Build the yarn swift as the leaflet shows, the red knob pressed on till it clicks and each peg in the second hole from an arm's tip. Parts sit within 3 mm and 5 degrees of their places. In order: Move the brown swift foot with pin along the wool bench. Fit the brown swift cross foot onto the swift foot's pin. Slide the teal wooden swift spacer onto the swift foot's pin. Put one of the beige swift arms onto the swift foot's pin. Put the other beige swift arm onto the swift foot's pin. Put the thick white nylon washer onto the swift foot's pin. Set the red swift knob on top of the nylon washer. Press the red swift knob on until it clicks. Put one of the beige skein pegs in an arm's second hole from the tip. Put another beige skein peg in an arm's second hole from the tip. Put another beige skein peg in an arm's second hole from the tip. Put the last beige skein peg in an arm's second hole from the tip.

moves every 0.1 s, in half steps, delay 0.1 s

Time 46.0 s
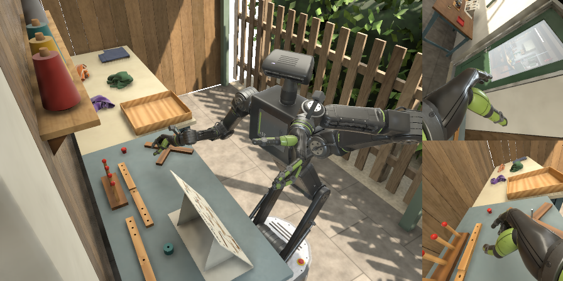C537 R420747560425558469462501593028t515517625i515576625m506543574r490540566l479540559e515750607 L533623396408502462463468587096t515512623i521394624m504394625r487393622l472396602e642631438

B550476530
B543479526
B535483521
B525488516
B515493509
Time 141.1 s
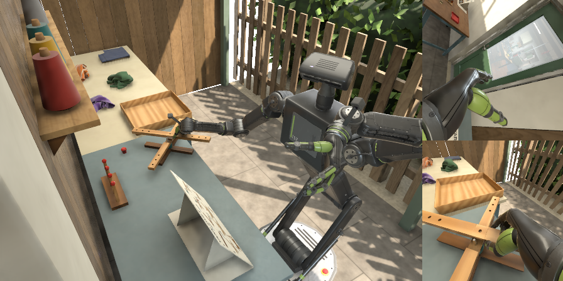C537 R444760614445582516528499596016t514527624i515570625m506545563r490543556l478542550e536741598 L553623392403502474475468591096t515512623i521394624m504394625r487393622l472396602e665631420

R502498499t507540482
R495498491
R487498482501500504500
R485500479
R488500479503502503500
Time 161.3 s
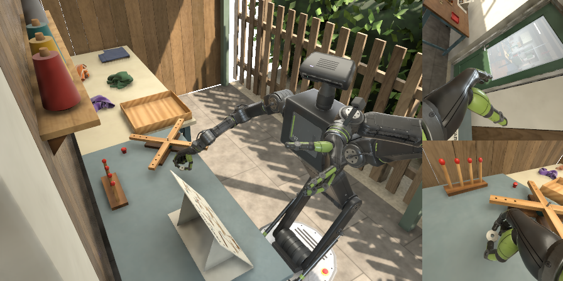C537 R457769552478588458412500547016t516522606i518561608m507544568r490542560l478541554e542730618 L553623392403502474475468591096t515512623i521394624m504394625r487393622l472396602e665631420

R472484581500536500500
R472484581500538500500e496488508
R472484581500538500500
R472482581500536500500
R473484580502536499500
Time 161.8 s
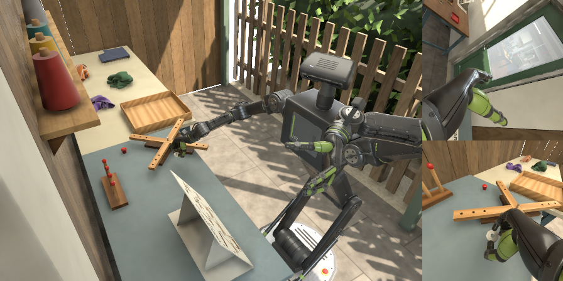C537 R448764575465588468434500575016t516522606i518561608m507544568r490542560l478541554e541728620 L553623392403502474475468591096t515512623i521394624m504394625r487393622l472396602e665631420

R472484579502538499500
R470484580500538500500t501501499r500499501l501499501e479490494
R470484580500536500500
R473486577502536499500
R474492572503534500500
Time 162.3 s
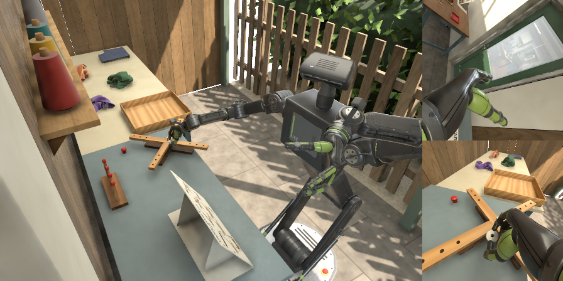C537 R440760595457588481460501592016t517522606i518561608m507544568r490541560l479540554e537726618 L553623392403502474475468591096t515512623i521394624m504394625r487393622l472396602e665631420

R480510556501526502500
R489530533500516500500
R496530514500508500500t500502500
R501514504t500501500i500497499
hold
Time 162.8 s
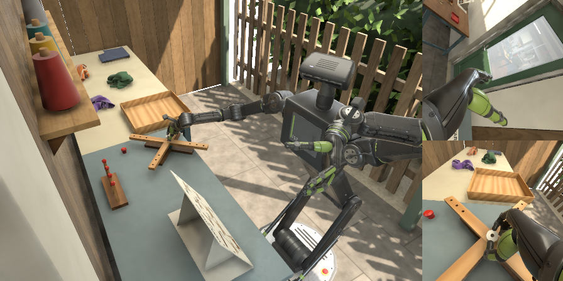C537 R434762611454588492484501599016t517522606i518561608m507544568r490541561l479540555e533727614 L553623392403502474475468591096t515512623i521394624m504394625r487393622l472396602e665631420

hold
hold
hold
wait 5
R500494503498500504500
R498488504495500507500
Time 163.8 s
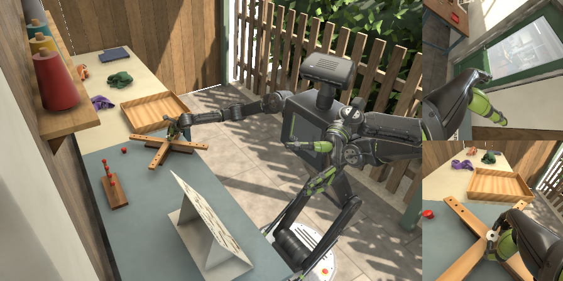C537 R434763611454588492484501599016t517522607i518561609m507544568r490541561l479540555e533727614 L553623392403502474475468591096t515512623i521394624m504394625r487393622l472396602e665631420

R497486503494500505500
R497486503494500505500
hold
R501498502
hold
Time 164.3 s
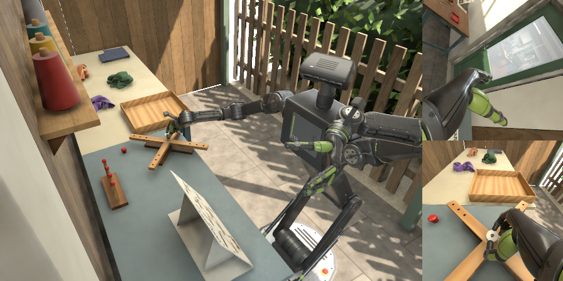C537 R432760612450586488484504599016t517522607i518561609m507544568r490541561l479540555e534726615 L553623392403502474475468591096t515512623i521394624m504394625r487393622l472396602e665631420

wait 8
R503500497
hold
hold
hold
R502502499498500501500
R503504497493500501500
R503506497
